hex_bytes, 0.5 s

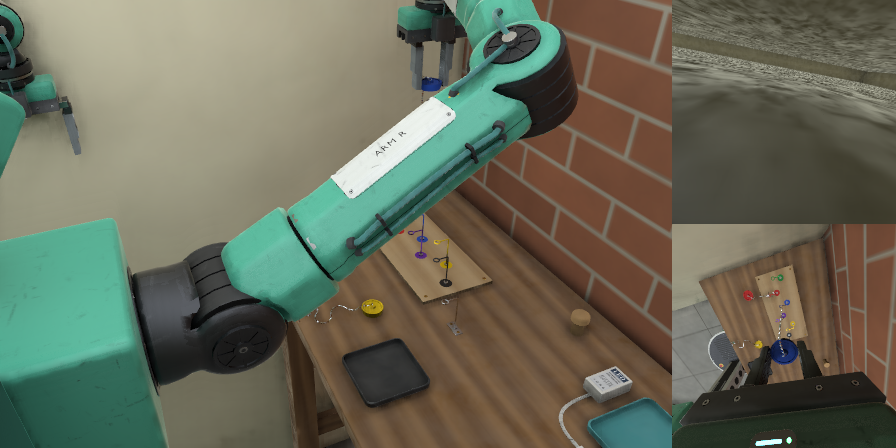R 152 345 959, 0 100 0, 96 0 28, 38. L -507 416 860, 0 100 0, 93 0 38, 110. Camera 709, -2 55 83, 100 3 0

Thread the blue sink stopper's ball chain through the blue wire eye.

800800800800800800B48800800800800800800000
